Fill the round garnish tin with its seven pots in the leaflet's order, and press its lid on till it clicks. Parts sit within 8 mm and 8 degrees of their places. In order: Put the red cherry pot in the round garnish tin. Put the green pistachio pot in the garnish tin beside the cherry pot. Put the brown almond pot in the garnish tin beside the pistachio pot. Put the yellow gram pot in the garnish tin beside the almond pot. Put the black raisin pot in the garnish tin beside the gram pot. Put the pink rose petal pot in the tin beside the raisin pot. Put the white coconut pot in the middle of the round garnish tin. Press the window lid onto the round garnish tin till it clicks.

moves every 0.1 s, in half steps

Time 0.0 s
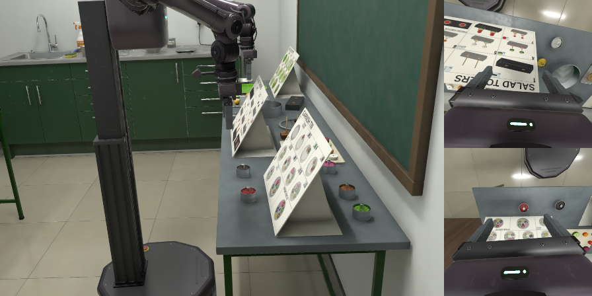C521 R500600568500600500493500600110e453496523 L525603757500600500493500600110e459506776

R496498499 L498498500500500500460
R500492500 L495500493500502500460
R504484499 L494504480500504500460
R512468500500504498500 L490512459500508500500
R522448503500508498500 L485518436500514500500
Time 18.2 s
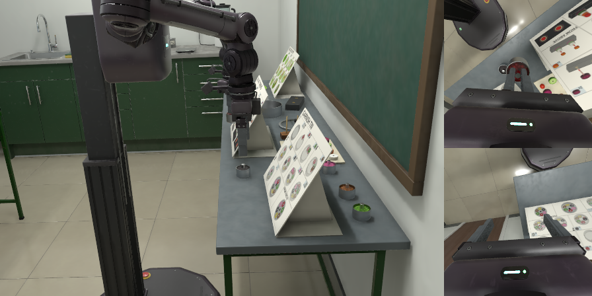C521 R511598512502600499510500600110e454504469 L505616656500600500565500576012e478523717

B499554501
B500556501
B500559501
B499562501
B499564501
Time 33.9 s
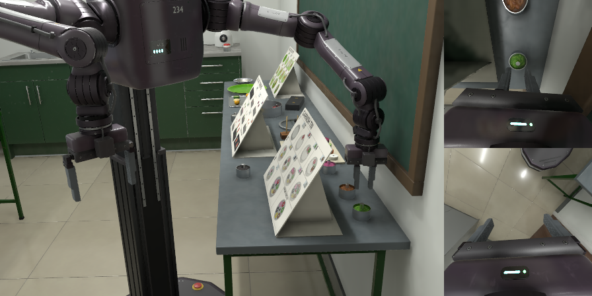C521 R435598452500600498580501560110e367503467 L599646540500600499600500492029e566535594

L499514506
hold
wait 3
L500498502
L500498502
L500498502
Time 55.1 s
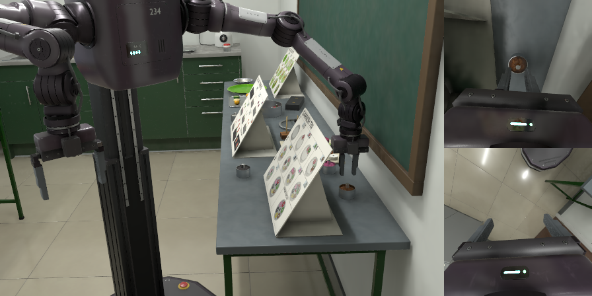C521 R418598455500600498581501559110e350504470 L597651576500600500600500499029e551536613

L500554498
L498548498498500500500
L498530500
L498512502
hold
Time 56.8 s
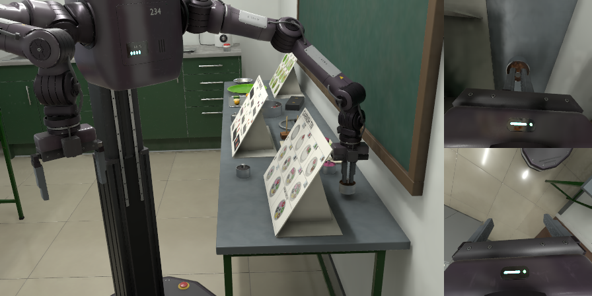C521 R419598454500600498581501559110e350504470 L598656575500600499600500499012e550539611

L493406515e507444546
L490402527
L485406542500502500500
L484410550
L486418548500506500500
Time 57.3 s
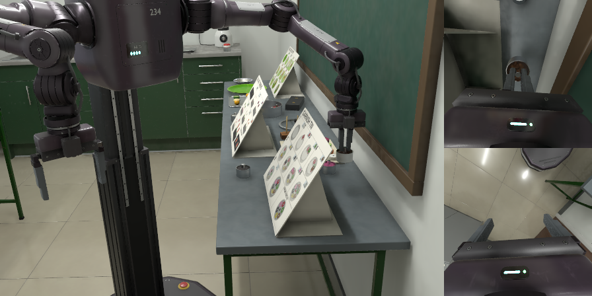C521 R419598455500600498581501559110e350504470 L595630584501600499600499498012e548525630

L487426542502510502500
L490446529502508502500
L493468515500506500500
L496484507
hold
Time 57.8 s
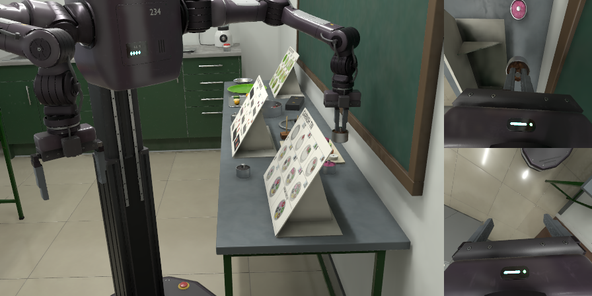C521 R419598455500600498581501559110e350504470 L593617591500600499600500491012e544522640

hold
hold
hold
B497504504
B493512512
B488520521
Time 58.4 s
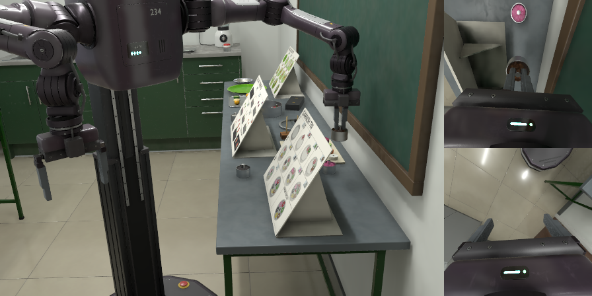C521 R421599456501600499580500560110e352504471 L593617595500600500600500493012e543522644

B483528529
B478535536
L500502508 B473541542
B470545547
B467549552
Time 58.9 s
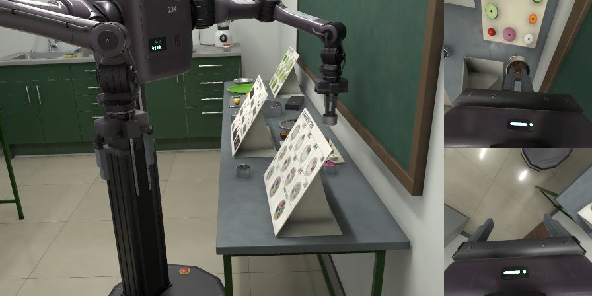C521 R445598481501600498570501571110e374504485 L595618644500600500600500508012e538522684

B465552555
B464554557
B463555559
B463555559
B464554557
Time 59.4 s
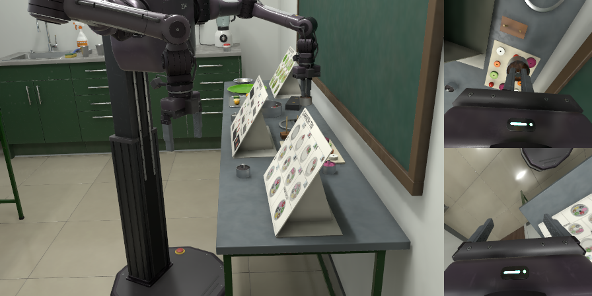C521 R471598520501600499554501584110e404504512 L586618709500600499596500528012e519522743

B466550553
B469547550
B472543546
B476537539
B480530532
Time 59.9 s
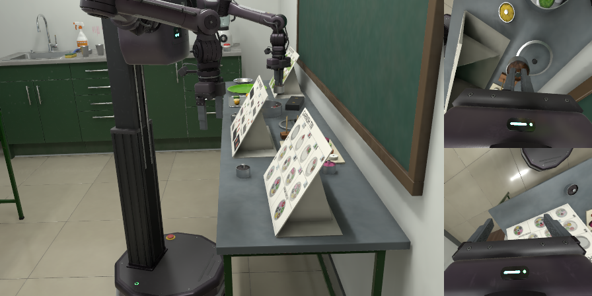C521 R489598565501600499536501593110e423504539 L562618774500600499588500547012e493522787

B485523524
B491516516
B496508508
hold
hold
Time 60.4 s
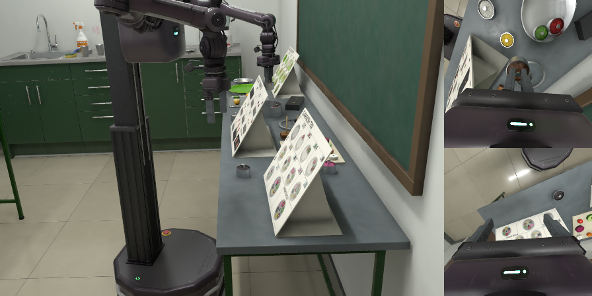C521 R493598576501600499530501595110e428504548 L553618790500600499586500552012e485522799

hold
hold
hold
hold
hold
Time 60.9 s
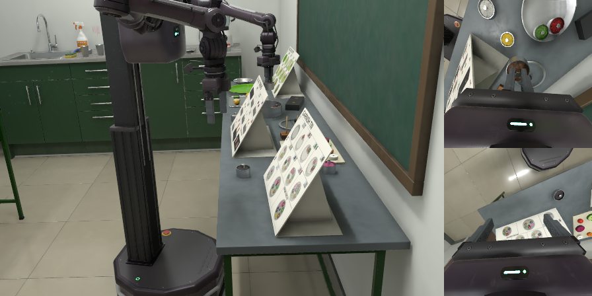C521 R492598576501600499531501595110e428504548 L553617789500600500586500552012e484522799

hold
hold
L498498500
L494502507500502500500
L492510517500504500500
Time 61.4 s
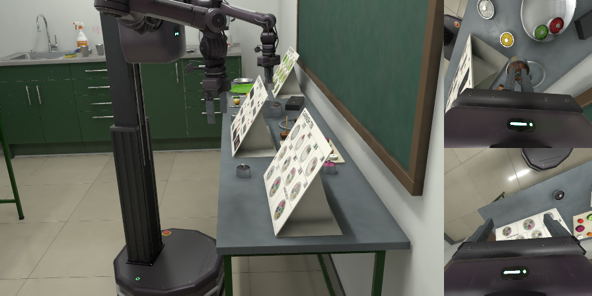C521 R493598576501600499531501595110e428504548 L554618789500600500586500552012e485522799

L489522534500508500500
L487534550500512500500
L485544560500514498500
L483554564502514498500
L482558566502516500500
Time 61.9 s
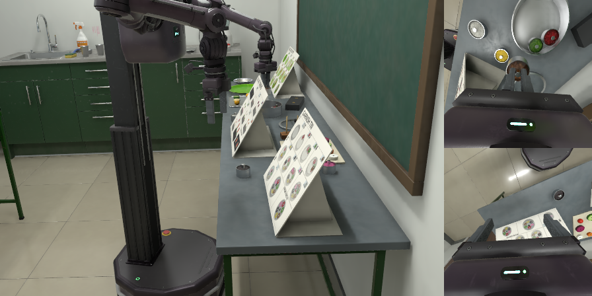C521 R492598576501600499531501595110e428504548 L550629804500600500591500541012e484524799

L485558564500516500500
L486552558500514498500
L486544548502512498500
L489530532502508500500
L492516519500506500500
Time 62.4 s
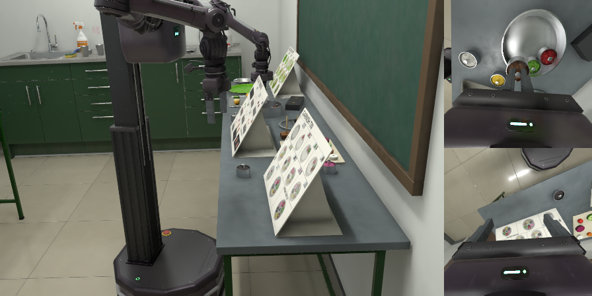C521 R493598576501600499531501595110e428504548 L547643819500600500595500530012e490529796

L496504507
hold
L498496498
hold
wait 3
L495508497
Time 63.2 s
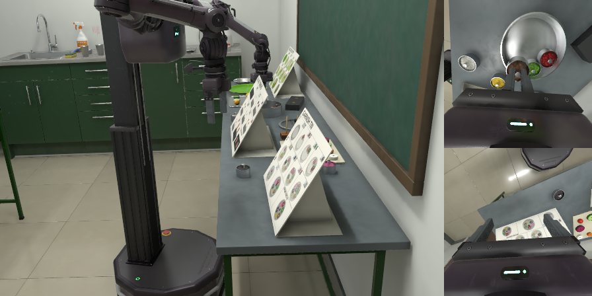C521 R493598576501600499531501595110e428504548 L547644820500600500596500528012e490530796

L493522496
L494538499
L496548499
L497550495
L500546492
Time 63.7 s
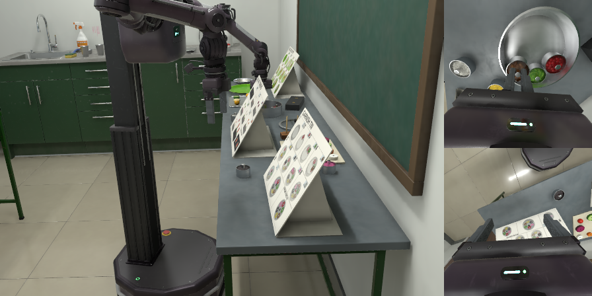C521 R492598576501600499531501595110e428504548 L546654820500600500596500528012e494536792

L500534492
L500522492502500500514
L499508494
hold
hold
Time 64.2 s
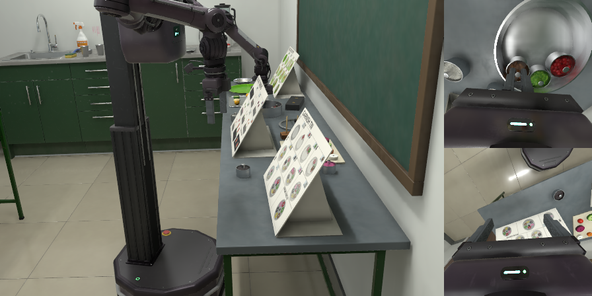C521 R492598576501600499531501595110e428504548 L546661818500600500596500528012e496541789

hold
hold
hold
L496486499
L496470497
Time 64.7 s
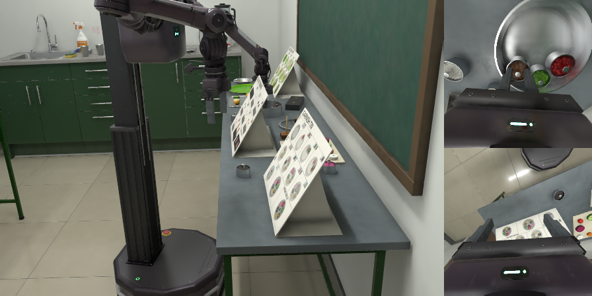C521 R493598576501600499531501595110e428504548 L546661818499600500596500528026e496540789

L496448491500502498500e483454525
L488434477500504500500
L477452446500512500500
L469480416500520500503
L468492410500524500500
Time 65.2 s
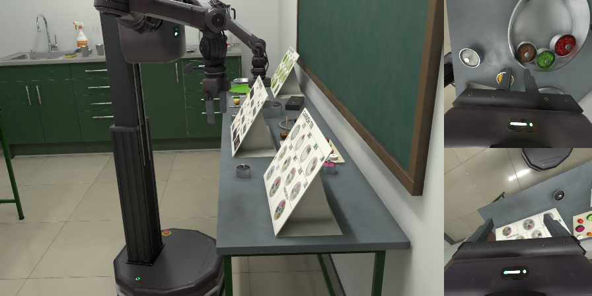C521 R492598576501600499531501595110e428504548 L542649806500600501598500519026e487529798

L474496419500524500500
L479498443500518502500
L487498465498512502500
L493498484
hold
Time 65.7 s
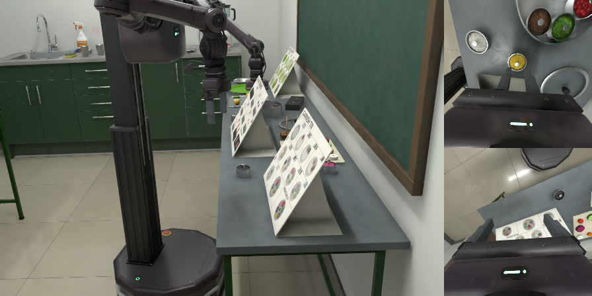C521 R493598576501600499531501595110e428504548 L538648793500600500600500505029e484527799

hold
hold
hold
L496512499
L496526501500500498500
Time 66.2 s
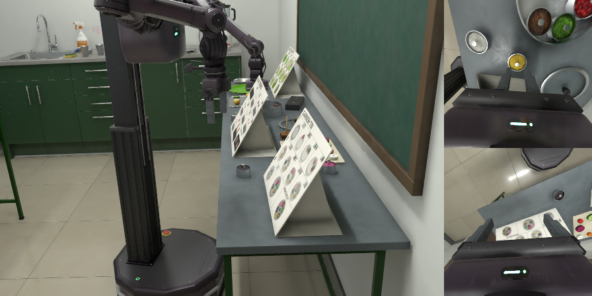C521 R492598576501600499531501595110e428504548 L538650793500600500600500505029e484528799

L495544503
L498556502
L496548501
L498530500
L498512500
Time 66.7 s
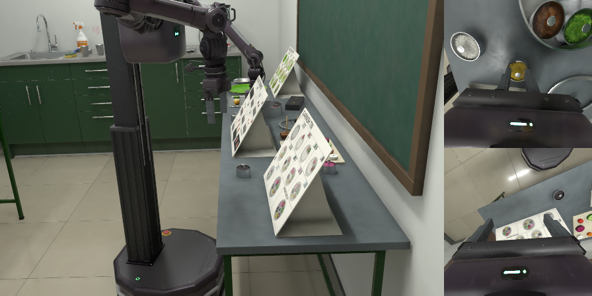C521 R493598576501600499531501595110e428504548 L537661793500600500600500505029e490533795

hold
hold
L498498500500500500478
hold
hold
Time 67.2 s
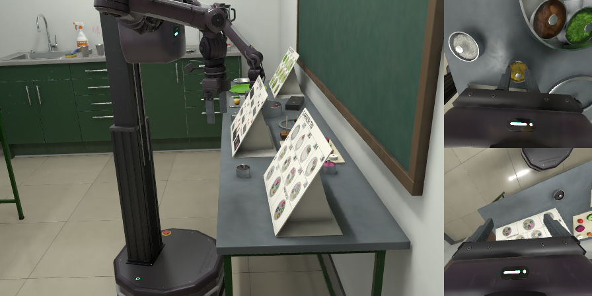C521 R492598576501600499531501595110e428504548 L537662793500600500600500505029e490534795

hold
hold
hold
hold
hold
L498496500
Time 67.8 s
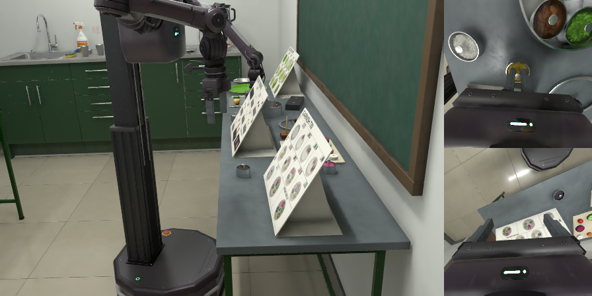C521 R492598576501600499531501595110e428504548 L537662793500600500600500505012e490534795

L498488500
L498474500
L498452498
L498434502
L499430522500494500500
